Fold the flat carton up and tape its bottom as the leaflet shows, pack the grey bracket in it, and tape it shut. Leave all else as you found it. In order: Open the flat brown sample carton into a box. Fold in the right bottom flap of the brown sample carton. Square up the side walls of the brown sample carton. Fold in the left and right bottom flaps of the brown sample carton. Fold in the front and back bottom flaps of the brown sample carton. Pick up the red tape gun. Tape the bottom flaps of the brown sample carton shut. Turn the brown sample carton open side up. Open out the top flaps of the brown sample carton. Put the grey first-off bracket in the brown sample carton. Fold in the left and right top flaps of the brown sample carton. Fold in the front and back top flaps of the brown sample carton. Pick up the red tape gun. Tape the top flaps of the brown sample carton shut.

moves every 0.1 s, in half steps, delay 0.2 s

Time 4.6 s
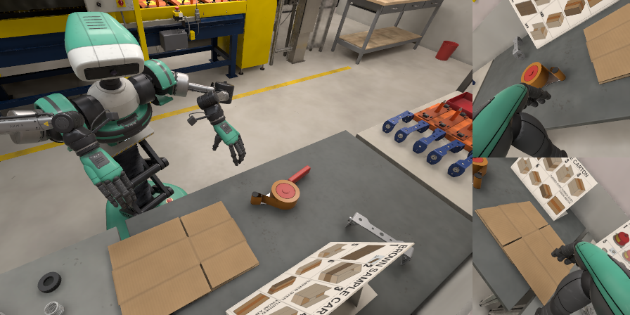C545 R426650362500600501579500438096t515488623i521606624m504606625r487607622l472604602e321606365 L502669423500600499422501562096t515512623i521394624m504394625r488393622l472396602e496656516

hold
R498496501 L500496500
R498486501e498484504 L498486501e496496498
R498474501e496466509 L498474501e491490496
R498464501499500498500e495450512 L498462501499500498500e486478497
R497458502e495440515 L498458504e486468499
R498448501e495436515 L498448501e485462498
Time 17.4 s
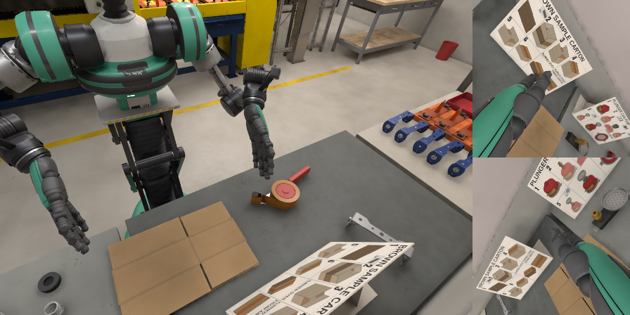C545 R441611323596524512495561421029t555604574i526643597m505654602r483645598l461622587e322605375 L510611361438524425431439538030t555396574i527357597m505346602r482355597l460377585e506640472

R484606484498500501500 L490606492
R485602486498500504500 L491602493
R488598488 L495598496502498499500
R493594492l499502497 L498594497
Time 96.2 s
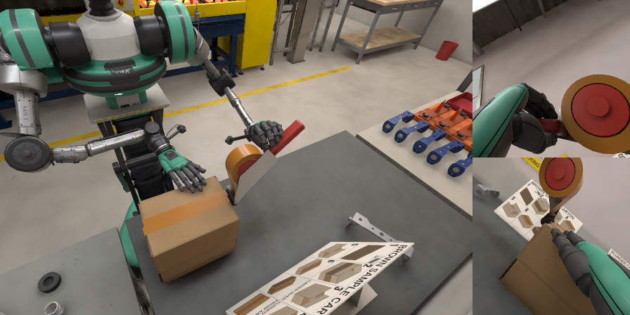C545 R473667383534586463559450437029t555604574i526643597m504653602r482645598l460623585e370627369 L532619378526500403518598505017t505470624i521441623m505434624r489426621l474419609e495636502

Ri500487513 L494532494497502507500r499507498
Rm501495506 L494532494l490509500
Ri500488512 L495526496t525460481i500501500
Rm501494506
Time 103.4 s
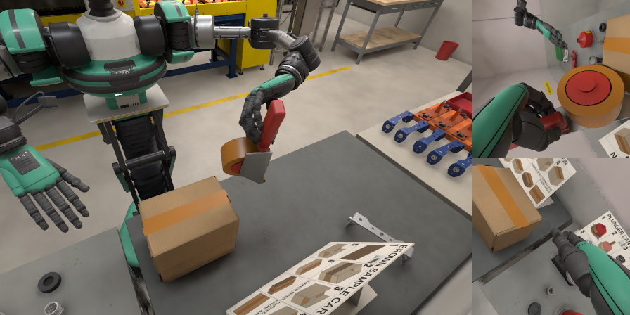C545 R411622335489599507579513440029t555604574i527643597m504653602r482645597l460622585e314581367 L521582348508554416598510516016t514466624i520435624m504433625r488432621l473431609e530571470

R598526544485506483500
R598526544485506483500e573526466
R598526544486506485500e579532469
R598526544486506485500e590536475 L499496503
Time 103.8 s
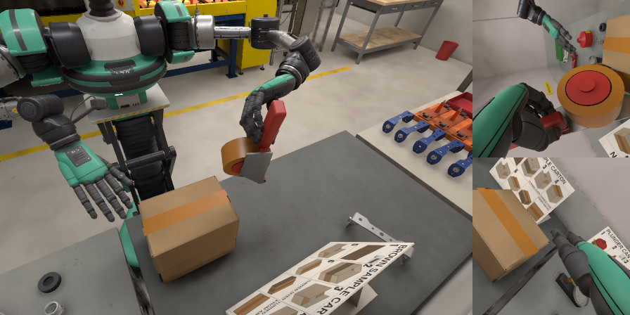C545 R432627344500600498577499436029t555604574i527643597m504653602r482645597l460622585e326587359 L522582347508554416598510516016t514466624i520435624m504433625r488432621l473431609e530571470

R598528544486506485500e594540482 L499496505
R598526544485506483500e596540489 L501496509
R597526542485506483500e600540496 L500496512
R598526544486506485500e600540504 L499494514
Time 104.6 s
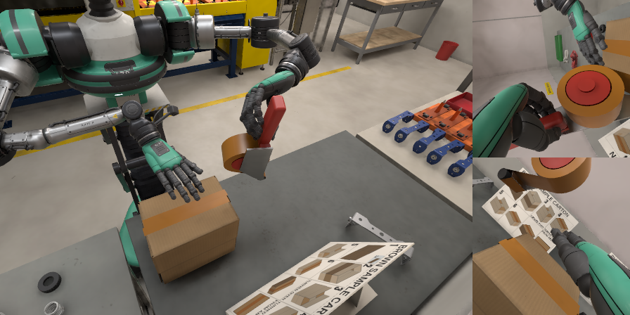C545 R473638360520596480568471432029t555604574i527643597m504653602r482645597l460622585e364602354 L522581351508554416598510516016t514466624i520435624m504433625r488432621l473431609e530571473

R526562508490500492500 L496492540473472509500
R509568499491500493500e502530515 L495490559467468510500
R502568499491500493500e497526514 L492486570465468511500
R499566498492500491500e495526515 L485486565464468510500
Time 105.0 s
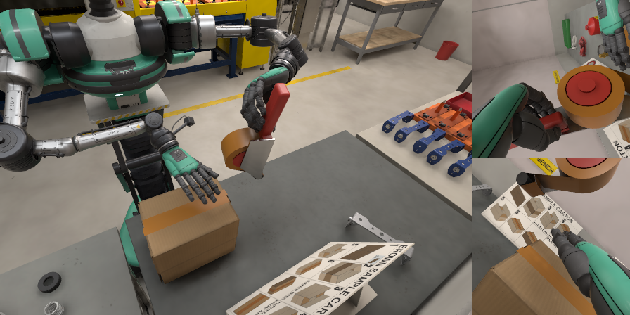C545 R483650363527592472564461434029t555604574i527643597m504653602r482645597l460622585e374611359 L522580359520540411593519530016t514466624i520435624m504433625r488432621l472431609e529575490

R499556498493500492500 L477488548470470508500
R499542498 L473496521483480503500t498468485l499503500
R499528498499500498500 L468498498496492498500
R500522496 L467496487501498495500
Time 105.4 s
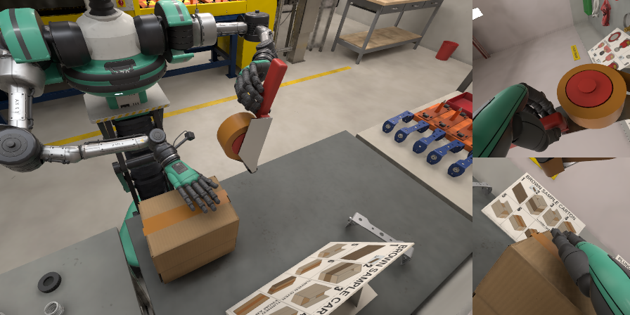C545 R483661363531590468562456435029t555604574i527643597m504653602r482645597l460622585e374614361 L520577369536524410585531542016t514466624i520436623m504434625r488432621l472431609e525577504

R500518496 L467494487501500495500
R500512500 L467494487502500496500
R499506503 L467496487502500496500
R499504503 L467496487
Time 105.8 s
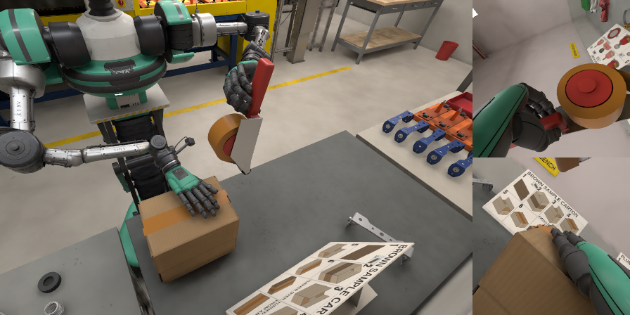C545 R483665362531590468562456435029t555604574i527643597m504653602r482645597l460622585e374617362 L513577366538523410586527543016t514466624i520436623m504434625r488432621l472431609e526576503

R498504501 L467498484502498496500
R500506500 L468498482502498496500
R499508498m500499501 L465498481502500496500
R498510501t499500500 L445500470501500495500
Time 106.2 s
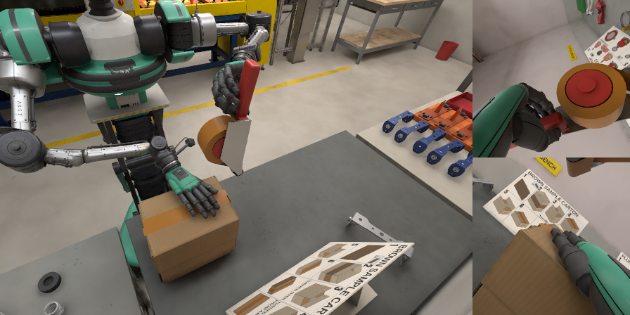C545 R483666362531589468562455436030t555604574i526644596m504654601r482645597l460622585e374618363 L506577363539524411587523544016t514466624i520436623m504434625r488432621l472431609e527576498

R498514501 L421502456503500493500
R498518501t499500501m501499502 L405506445502500496500
R497520499t499500501m501498503 L402506444501500497500e509516397
R497522499i501499502m501498502 L402508444e500520391
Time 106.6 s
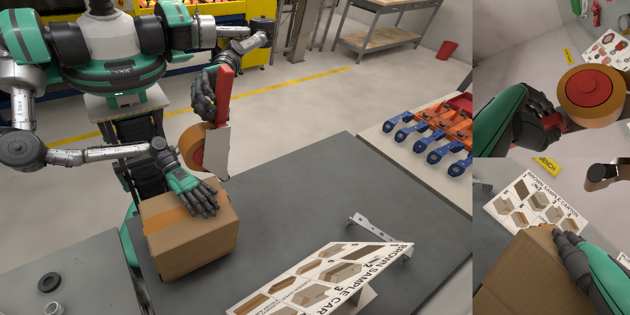C545 R483666363532589468561455436029t554605574i526644596m504654601r482645597l460622585e373618363 L495578357540524411587519545016t514466624i520436623m504434625r488432622l472431609e529577489

Rt501500501r500499502 L405508445499500498500t499468485i500513496l500504500e490518385
Rm501498503 L404516443e483522385
R496522498t502499501i501499501 L404512443
Rt501499501r501498503 L402512444502500499500
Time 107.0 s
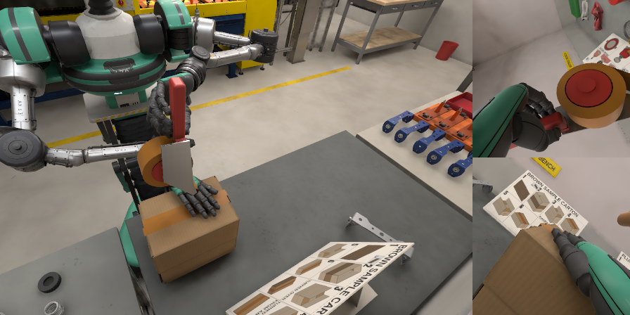C545 R484667363533589468561454435030t555604574i527645596m504654601r482646596l460623585e374618363 L472580344541524412587518545016t514466624i520436624m504434625r488432622l472431609e529581461

Ri501498502m501497503r501497503 L404512443
Rt501498502i501499500m501496504r501496504 L407514446501502497500
Rt500499502i500499501r501499501 L415520451
Ri500498502m500498502 L432530459e452518435
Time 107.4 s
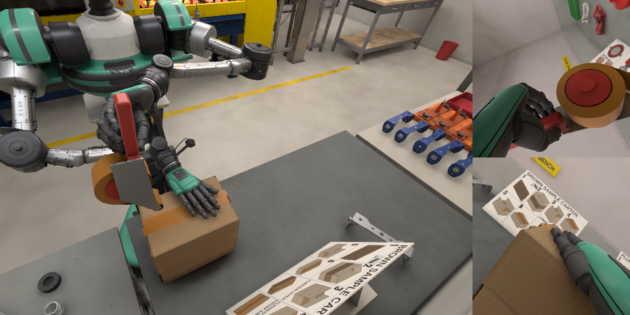C545 R484666363533589468561454435030t556604574i527644596m505654602r482645598l460623585e374618363 L454582335541524412587517545016t514466624i520436624m504434625r488432622l472431609e522584444

Rm500498502r500499500 L448546468e462524455
Rt500499501i500499501r500499499 L470566481
Rt501499501r501499499 L488580491
Rt501499501i499499501r501499499 L501590497500500500500
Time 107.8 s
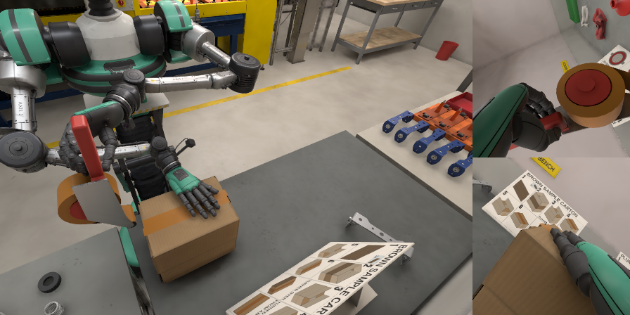C545 R484666363533589467561454435029t555604574i527644596m504653602r482645598l460623585e374618363 L440592327541524412588516545016t514466624i520435624m504434625r488432621l472431609e511590429

Rr500499499 L505592501
R497524499500500504500r500499498 L508594502t499468485i500514495m501506499l501504499
Rt500499501r500500497 L508590502e493548520
Ri499499502m500498503r500499499 L505560501e497530514
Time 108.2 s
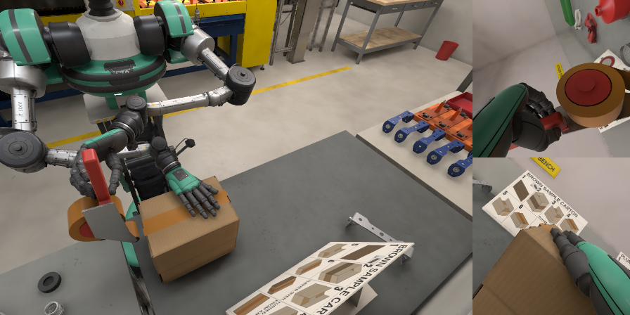C545 R484666363533589467561454436030t556604574i527644596m505653602r482645597l460623585e374618363 L441610327541524412588516545016t514466624i520435624m504434625r488432621l472431609e509603432

Rr500503495 L503526501
Rr500501500
Rt500499501m499499501r500500501l500499501
Rr500500502
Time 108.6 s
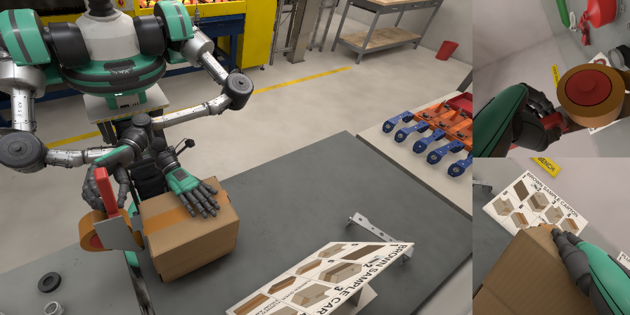C545 R483666362533589468561454435030t554604574i527644596m505654601r482646594l461623585e373619363 L441618327541524412588516545016t514466624i520436624m505434625r488432621l473431609e509607434

Rt500500501r500498503
Rm499498502r500499502l499499502
Rt501499501m499497503 L503498501
Rt502498502l500500501
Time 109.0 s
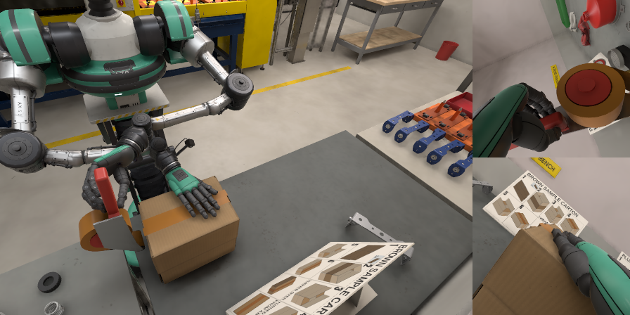C545 R484667363533589468561454436030t554605574i526644596m504654601r482646596l460622585e373618363 L441618327541524412588516545016t514466624i520436624m505434625r488432621l473431609e509607434

Ri501498501m501497503 L503498498
Rr500499501l500499501
Rm500497503l501498503
Ri501498502m500497504r500498502 L506500506499498498500
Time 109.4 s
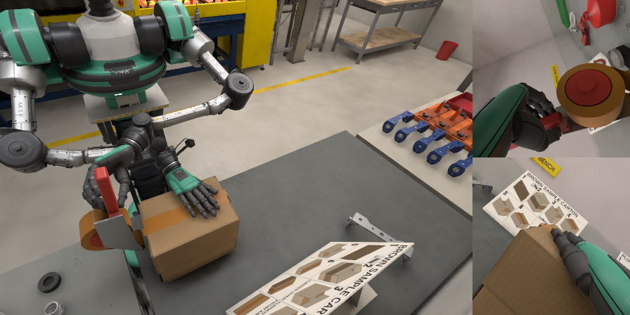C545 R484666363533589468561454435030t555604574i526644596m504654601r482646597l460623586e374619363 L441618328541524412588516545016t514466624i520436624m505434625r488432621l473431609e509607434

Ri501499501l500499501 L515502517498494497500t500468485l500503500
Rt502499501l500498501 L521504520501492490500
Rl500499501 L521502516508496479500
Rl500501498 L520498509515498470500
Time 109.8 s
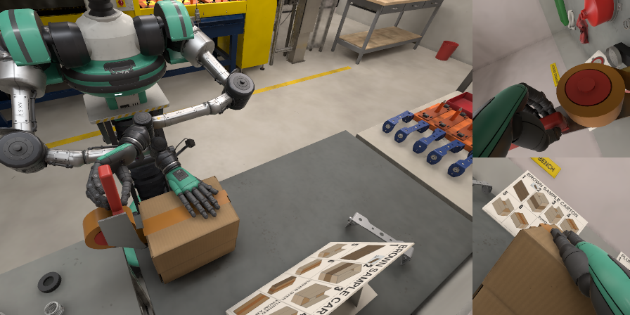C545 R484666363533589467561454436030t556604575i527643596m504654602r483645597l460622586e374619363 L443619330544522413587513548016t515466624i520435624m505434625r488433621l472432609e510607436

Rt502498501i501500501m501497503 L517498506520500467500i500517494m500507497l500502500
L517498506522500466500t495471486i501520493
Rt501499501i500499502 L517498506522500466500t492473487
Ri499498503l500500501 L516498507519500465500e498442478
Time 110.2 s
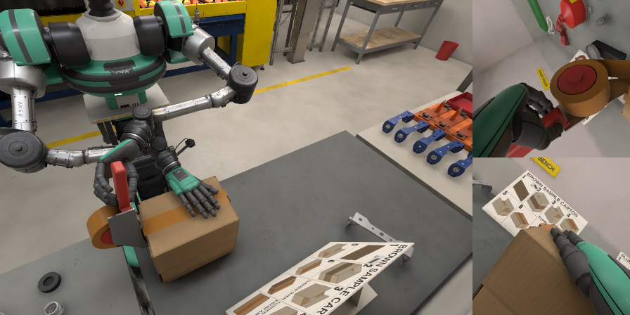C545 R483666362533589468561454435030t556604574i528644596m505654602r483645597l460623585e374619363 L446619332549522415587492548015t521462624i520431624m505434625r488436621l473435609e512600434

Rr499499502 L518500508519498465500t487474487i501519494m500505498r500502500l500499500
L517500506518498471500t485474487i501517496m500504499
Ri499497503m499497503r499498502 L515502502
Ri499496504r499496504 Lt482476487i502520495r500501500
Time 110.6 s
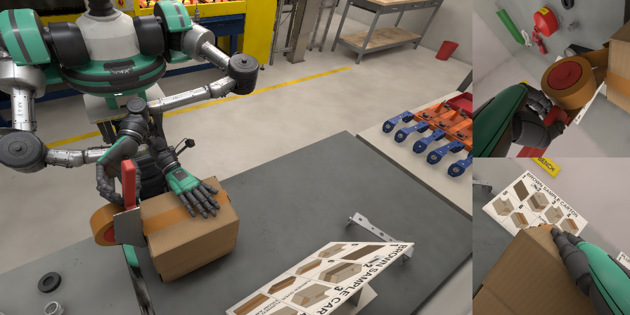C545 R483666363533589468561454435030t556604574i527644597m505654602r483646597l460623585e374619363 L449618334553520418583467546013t525460623i519428624m505436624r488438620l473435609e512590430

Ri499497503r499497503
Ri500498501m500497504r499499501 L509502499502498496500
Rt501499502 L509498499
L506490499504498495500
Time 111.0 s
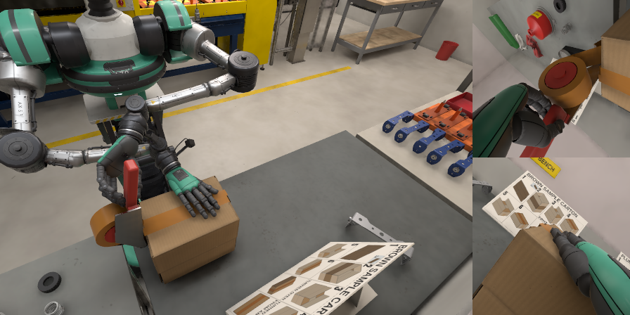C545 R484666363533589467561454436029t556604574i527643597m504653602r482645598l460623585e374619363 L449618334554520418582463544013t525459623i518426625m504435625r488439620l473434609e512587429

Ri500499502 L506482499
Rt501498501i500499501m500497503 L506476499503498493500
Rt500499501i499498502 L506474499
Ri499498502r500498502 L506474499
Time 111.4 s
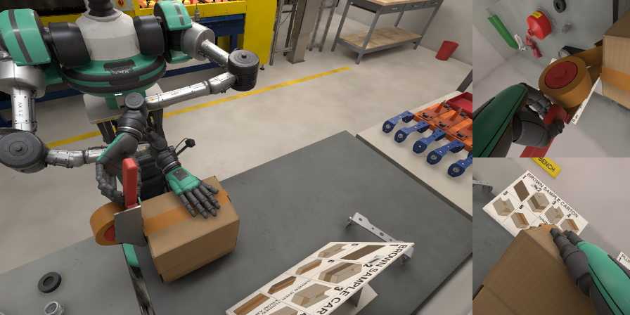C545 R484666363533589468561454436030t556604574i527644596m505654602r482645597l460623585e374619363 L449616334554521418581462544013t525459623i518426625m504434625r488439620l473434609e512586429

Rt500500501i499499502 L507474500502498496500
Rm498497503 L507474500503498493500
Rt501499501i499497503 L506478499
Ri499498503
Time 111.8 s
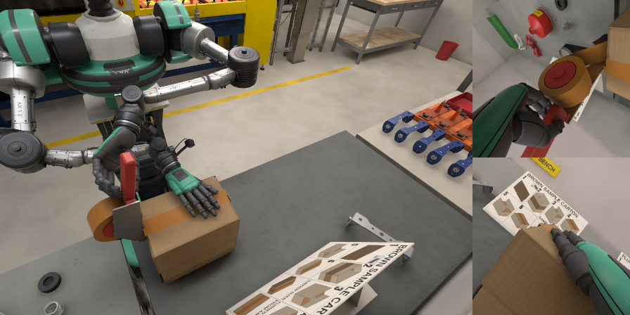C545 R484666363533589468561454436030t556604574i527644596m505653602r482645597l460623585e374618363 L449611334555520419580460544013t525458623i518426625m504434625r488439620l473434609e512583429

Rr501498502 L505496497
Ri500498503
Ri500499501
Ri500498502 L506498499497500507500
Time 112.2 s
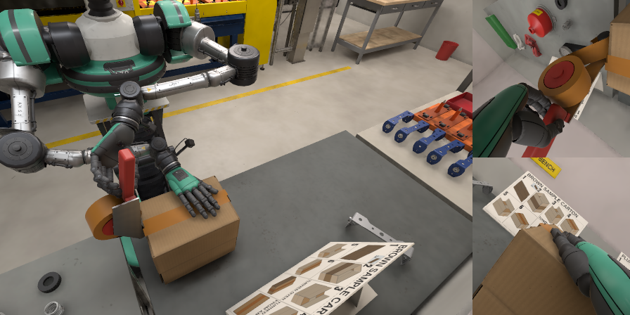C545 R484666363533589468561454436030t556604574i526644597m505653602r482645597l460623585e374618363 L449609334555520419580459544013t525458622i518425625m504434625r488439620l473434609e512581428

L503496498487500524500
Ri500499501 L503494498479498538500
Ri500498502 L503494498474498543500t484479488i503524493m501507497r500499500l500501500
Rm498497504 L501494497474500546500i501528491m501509496r499498501
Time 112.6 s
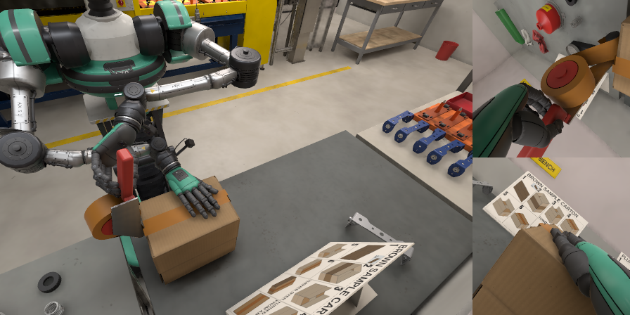C545 R484666362533589468561454436030t556604574i527644597m505653602r482645597l460623585e374618363 L449609334553521418584471546014t522458622i519425625m504432626r488439620l473434609e513584430

Rr501498503 L501494497474500546500t487478488i500527492r500502500e506562534
L497482495476500542500i500524493
Rm498497503r501498502 L487460489482500532500i500521493m500508497r501505498l500499500
L484434489488500519500i499518494r501507498l498499500
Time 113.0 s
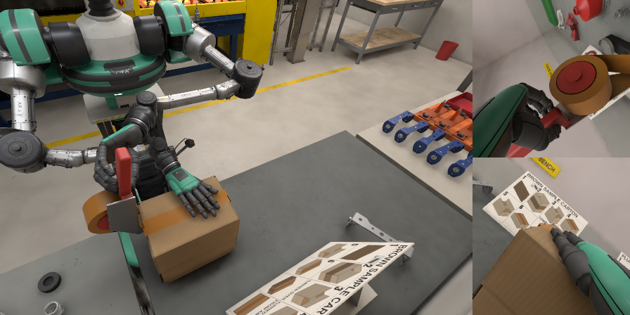C545 R484666363533589468561454436030t556604574i527643597m505654602r482645597l460623585e373618363 L449607333546523414587507549016t515463623i521431624m505432625r487435622l473435609e515597436

L490408492495500503500t494471487i499515496l498501500
Ri499498502 L507400500501500495500i499511496m500505498r500508498e511428484
Rt500499501r500498503e504500500 L523410512505500492500t499469486l500504500e523422503
L548432525504500495500t500469486i499510496
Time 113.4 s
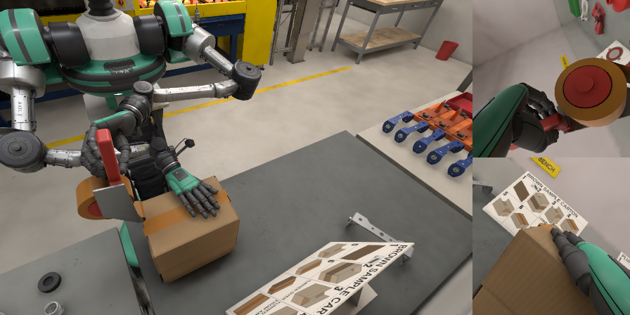C545 R484666362533589468561454436030t556604574i527643597m505653602r483645597l460623585e373618363 L446593332544521413586519548016t509467624i522437624m505434625r488433622l471432609e514597435

L574456538t501469486r501508497
Rt500500501r500498502 L591476548l499503499
Rr500499501 L599486553500500500500t501469486i500511496
R496522500t500499501 L602490554t502469486r501507498
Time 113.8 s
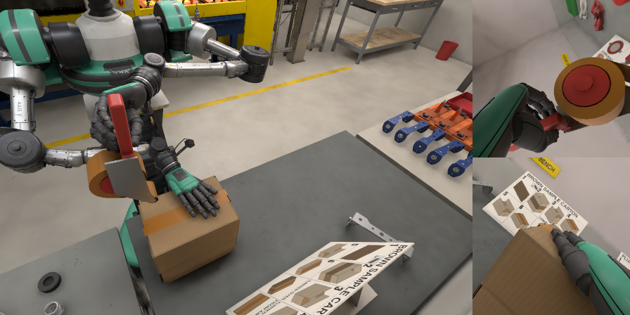C545 R484666362533589468561454436029t555604574i527643597m504653602r482645598l460623585e374618363 L459580339545522413586515548016t510466624i521436623m505434625r487433621l472432610e523585446

Rt500498501r501498502 L601492552
R496516498t501498501i501498502 L601494552
R497510499 L604492554t502469486i499511496
R497502499t505498501 L605492556499500503500
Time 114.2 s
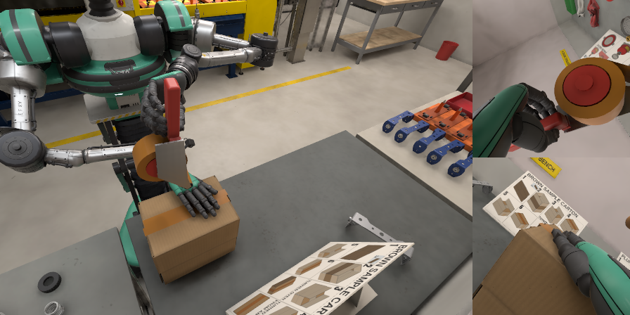C545 R483666363533589468561454436029t553604574i527643597m504653602r483645598l460623585e374618363 L476579349545521413587515548016t511466624i522436623m505434625r488433621l472433609e529583463

R498492501t505498501i499498503 L603490555497500507500t503469486l500503500
R496474500t503499501 L592492550494500510500
R489452497t497502500i499499501r499500500 L575494539492498514500
R479444492501500502500t497502499i500501498m501501499r500501499e482472481 L552498525497500514500t504469486i499512496l499502500
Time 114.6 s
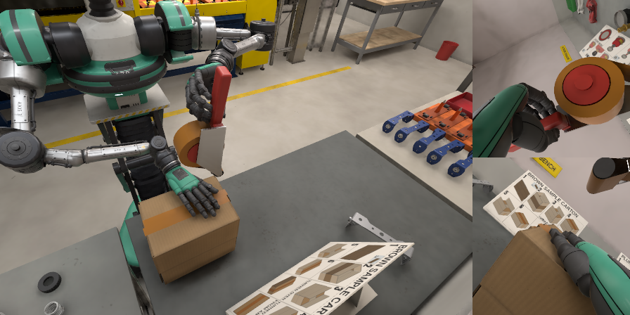C545 R483665363532589468562455436030t558602575i527642598m503652604r483643599l460623585e373617362 L497577360544521413586517547016t511466624i522436623m505434625r488433621l472433609e530579488

R467456484506498506500i500502497m501502498r500502498e472468477 L530498512502504508500
R461466481508498509500m501502497e463468478 L521498504504506502500
R457470482509498511500e458472481 L522498501507506500500
R443464478509496511500e444464480 L526502496510508501500t505469487e501486497
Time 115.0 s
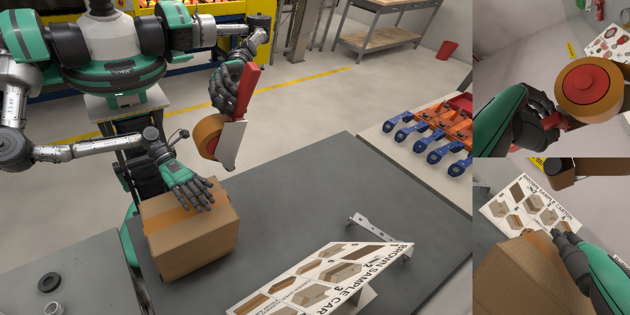C545 R478656361529591470563458435029t555604575i526643597m504652603r483645598l460623585e370613359 L507577365541523412586524546016t512466624i522436624m505434625r488433621l472433609e527577499

R428462473513494513500e428456480 L525500495510510501500e504486491
R417458466514494515500e415448483 L521500485510512501500
R413458463514496515500e412446489 L518500480510514501500
R410456463514496515500 L518502475512514500500
